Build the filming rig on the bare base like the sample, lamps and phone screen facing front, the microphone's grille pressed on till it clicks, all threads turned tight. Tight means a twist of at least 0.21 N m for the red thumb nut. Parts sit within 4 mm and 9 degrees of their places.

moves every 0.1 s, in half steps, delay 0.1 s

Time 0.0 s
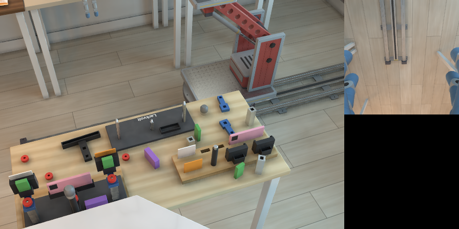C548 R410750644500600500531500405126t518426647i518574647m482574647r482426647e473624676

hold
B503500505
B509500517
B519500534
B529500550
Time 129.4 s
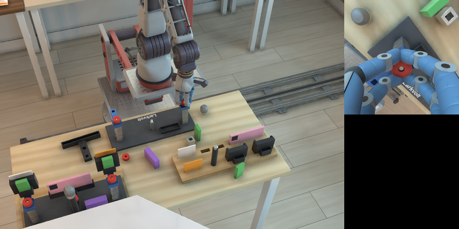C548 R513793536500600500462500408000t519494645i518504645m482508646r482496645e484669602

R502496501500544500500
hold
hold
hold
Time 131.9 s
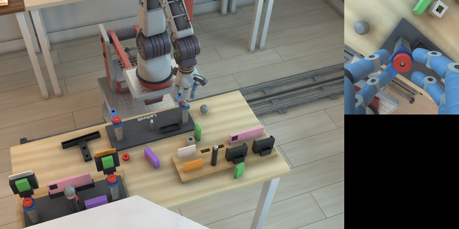C548 R515786535501600500448500414029t518478646i518522647m482522647r482478647e482669606

R583486454500476500500
R603498442500468500500
R612506436500462500500
R616514434500456500500
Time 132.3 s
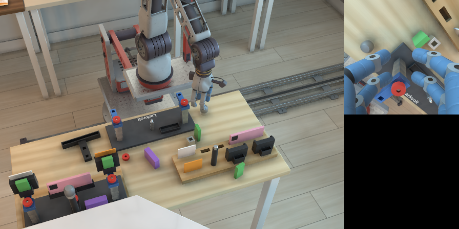C548 R535784523500600500468500405028t518478646i518522647m482522647r482479647e492671591

R616518434500454500500
R616520434498452499500
R615520433498454499500
R615522433500456500500
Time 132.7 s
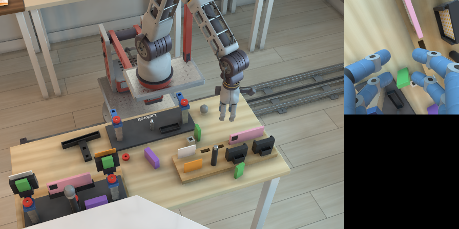C548 R558788510500600500500500400028t518478646i518522647m482522647r482479647e508678575

R615522433500460500500
R607520440498466499500
R592516448498474499500
R570512461498482499500
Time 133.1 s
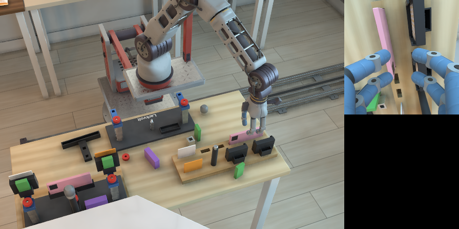C548 R579792498499600500524500403028t518478646i518522647m482522647r482479647e523689562

R545508472500488500500
R524504486
R509502495
hold
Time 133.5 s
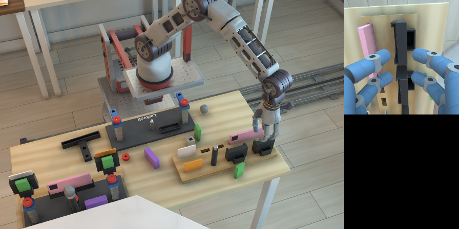C548 R586794494499600500529501404028t518478646i518522647m482522647r482479647e528693558

hold
hold
R512518504498498499500
R523538506
R521558506500496500500
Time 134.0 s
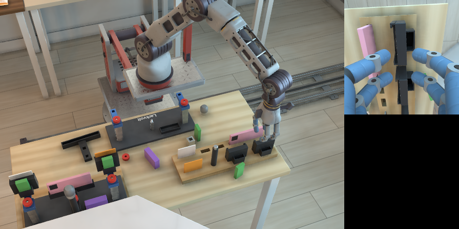C548 R587795494500600500530500405028t518478646i518522647m482522647r482479647e529694558

R512564502
R504554501
R502536501
R500516500
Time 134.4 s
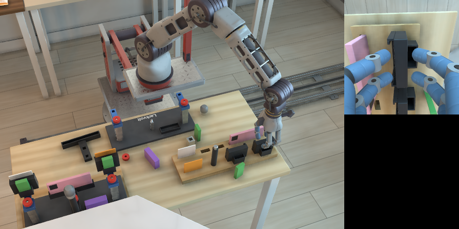C548 R589806495499600500531500405028t518478646i518522647m482522647r482479647e532698555

hold
hold
hold
Rt500503500i500496500m500496500r500504500
Rt500504500i500494500m500495500r500506500
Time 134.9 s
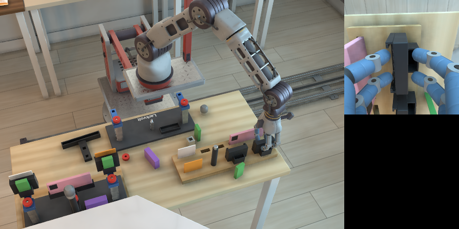C548 R590808495500600500531500405026t518479646i518521647m482521647r482479647e533698555

Rt500504500i500494500m500495500
Rt500504501i500494500m500495500r500506500
Rt500504501i500494500m500495500r500506500
Rt500505500i500494500m500499500r500501500
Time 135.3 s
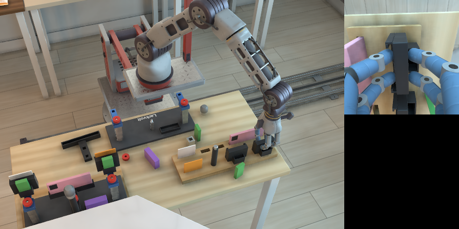C548 R590808495500600500531500405016t518484647i518515647m482516647r482485647e533698555

Rt500504498i500494497m500494497r500506497
Rt500510495i500485493m500485493r500515493
Rt500515492i500477488m500477489r500523488
Rt500516492i500476488m500477489r500524488
Rt500515493r500523489
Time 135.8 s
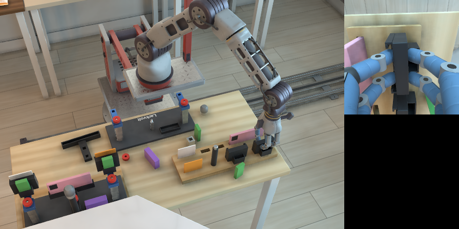C548 R589808495500600500531500405012t518485646i518514647m482515646r482486646e533698555

Ri500477489
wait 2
R500478500
R500454500
R497432500
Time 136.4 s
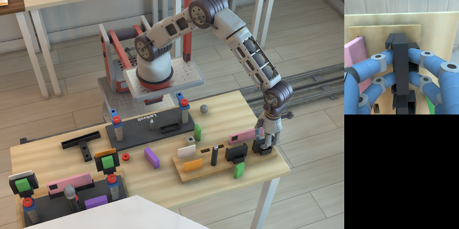C548 R589804495500600500531500405012t518486646i518514646m482515646r482486646e532697556

R493428502
R475430516
R454438532
R426446551
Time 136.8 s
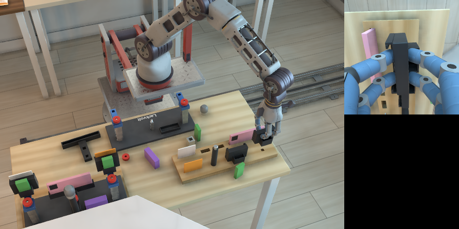C548 R586792497500600500531500405012t518486646i518514646m482515646r482486646e528693560

R405452565500502500500
R391458572
R389466575
R386472575
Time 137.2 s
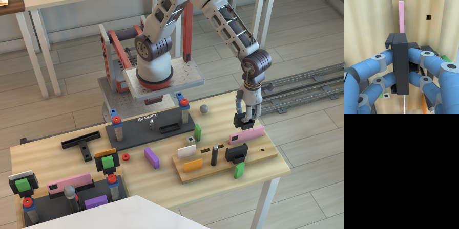C548 R565782512501600499530499405012t518486646i518514646m482515646r482486646e509677577

R385474577
R385474577
R386474575500502500500
R386474575
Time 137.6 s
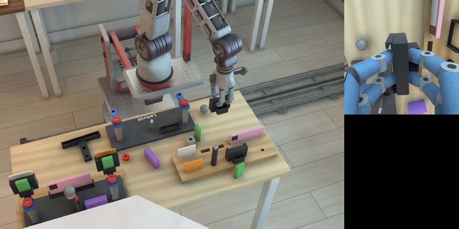C548 R542777527501600499530499405012t518486646i518514646m482515646r482486646e491670595

R388476577
R388476577
R390478573500502503500
R406482563
